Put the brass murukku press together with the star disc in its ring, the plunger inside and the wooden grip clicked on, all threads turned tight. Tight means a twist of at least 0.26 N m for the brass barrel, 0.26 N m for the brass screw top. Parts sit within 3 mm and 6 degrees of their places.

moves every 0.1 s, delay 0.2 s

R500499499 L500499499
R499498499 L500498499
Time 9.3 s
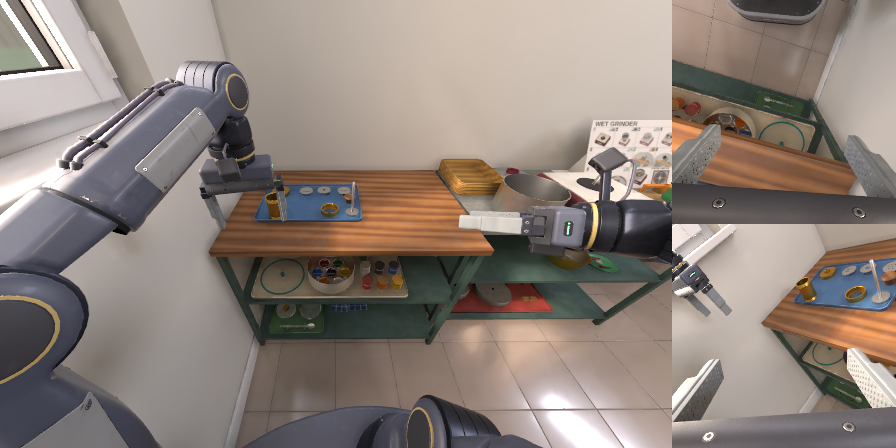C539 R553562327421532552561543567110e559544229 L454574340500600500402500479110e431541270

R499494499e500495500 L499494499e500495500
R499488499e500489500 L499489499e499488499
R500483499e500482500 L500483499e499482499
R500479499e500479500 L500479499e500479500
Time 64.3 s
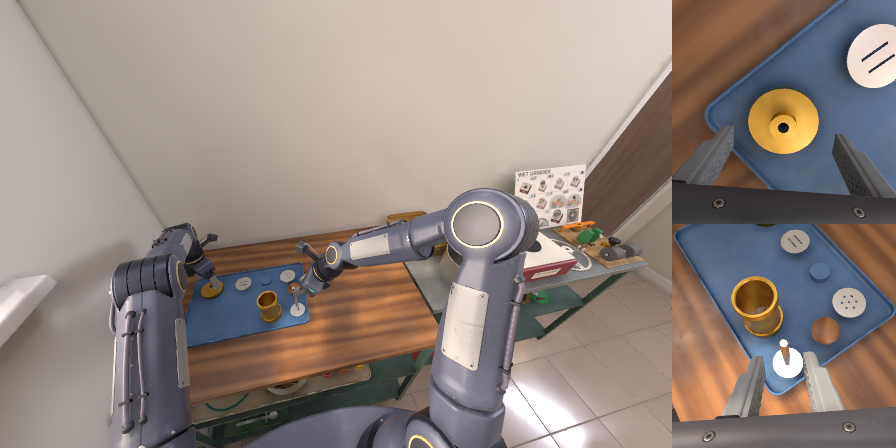C540 R468650353444581518530500595034e549550308 L379675376500600500587500450087e413587311

R492513502
R489517503
R488518503
R489516503
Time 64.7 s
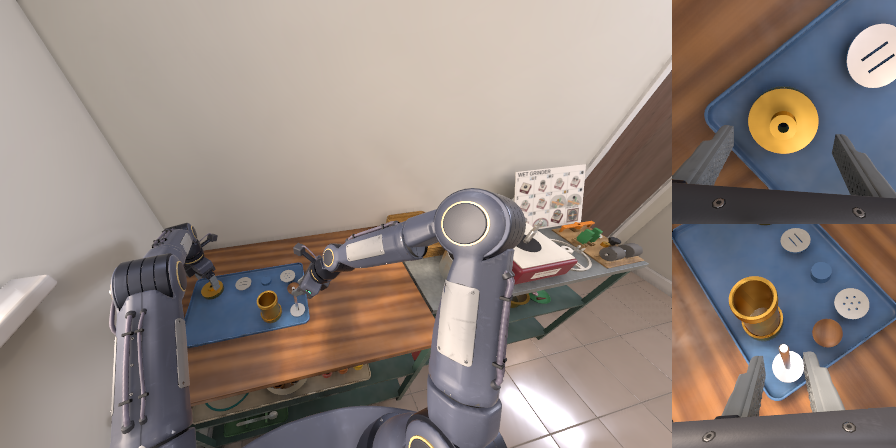C540 R465655354444581518530500595034e546553312 L379675376500600500587500450087e413587311

R491513503
R494509501
R495507500
R497504500
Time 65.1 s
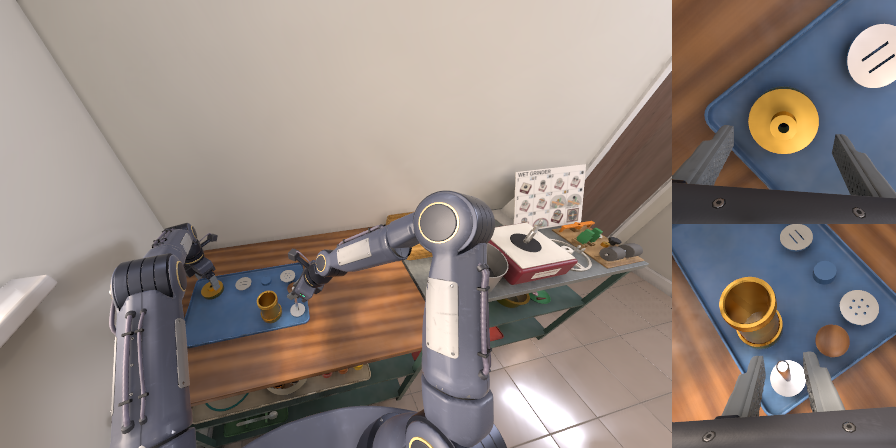C540 R461661355444581518530500595034e541557317 L379675376500600500587500450087e413587311

hold
hold
R501499499500500500466
hold
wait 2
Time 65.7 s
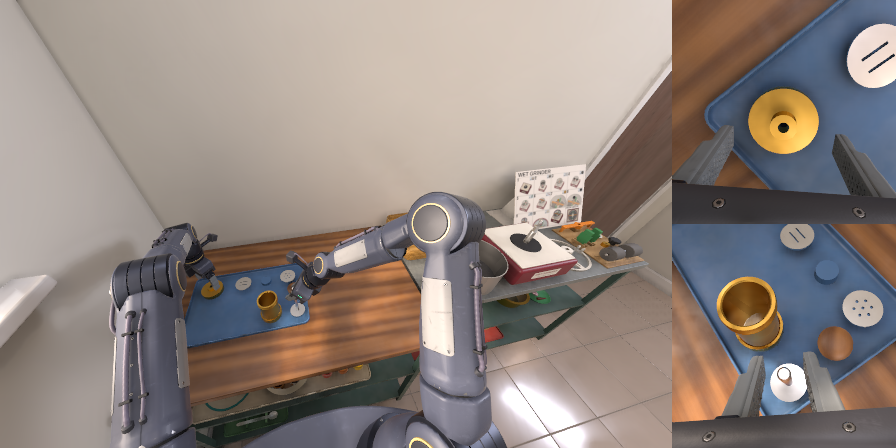C540 R460662356444581518530500595034e540558318 L379675376500600500587500450087e413587311

hold
hold
hold
hold
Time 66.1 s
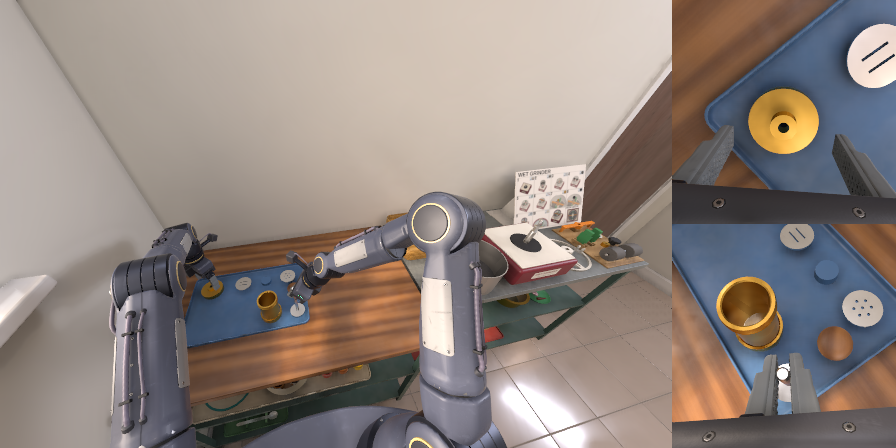C540 R460662356444581518530500595009e540558318 L379675376500600500587500450087e413587311

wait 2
R500489499
R499478499
R494466500e502487484
R489459499500499500500
R486455499
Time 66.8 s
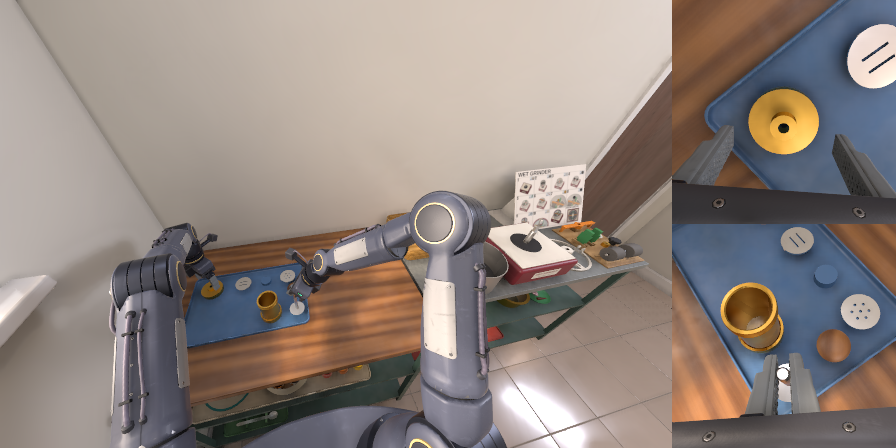C540 R459656356444581518530500595009e540554313 L379675376500600500587500450087e413587311

R486457498
R489466498
R493476499500499500500
R497488499
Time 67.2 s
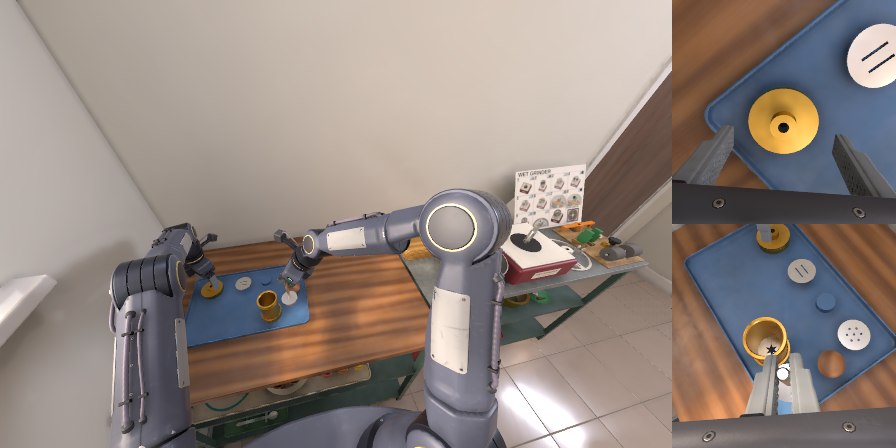C540 R453638355444581517529500596009e539548305 L379675376500600500587500450087e413587311

R500496499
hold
hold
R493500498501500501500 L501509499
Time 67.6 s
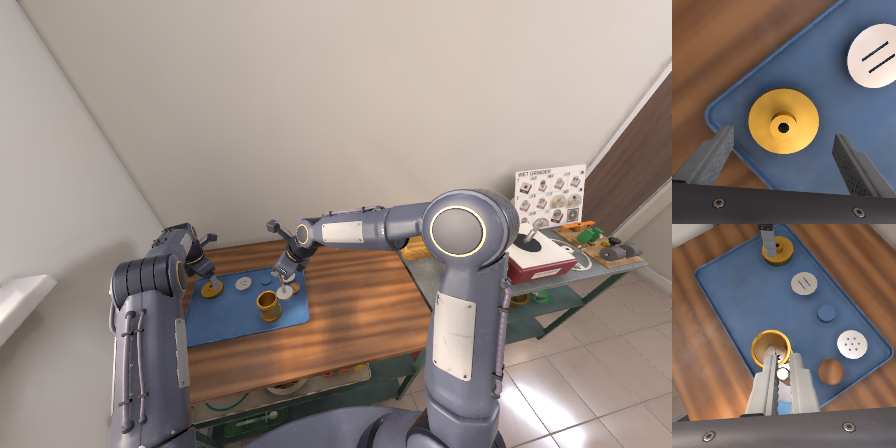C540 R452634355444581516528500596009e539547304 L379675376500600500587500450087e413587311

R485500497 L501519499
R479500496 L500523499
R477500496 L500521499
R477501495 L501516499
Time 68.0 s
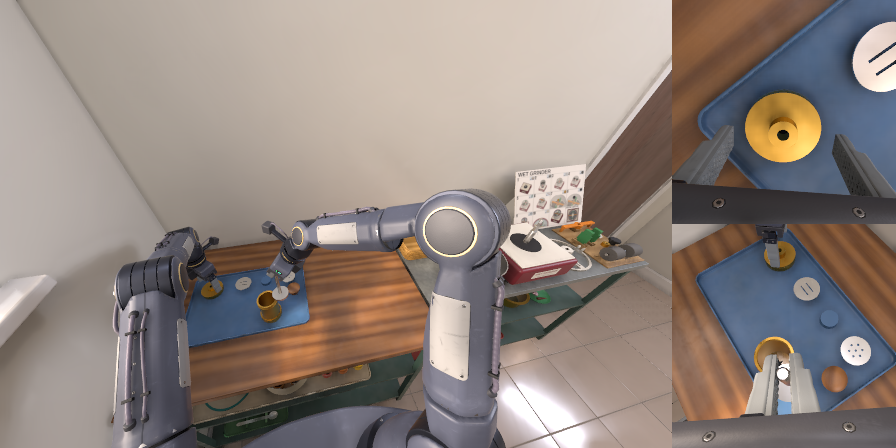C540 R446635355443581517528500596009e535548304 L379682376500600500587500450087e412590312

R480501495 L501511499500500500475
R487502497 L501506499
R494505498
R499507499
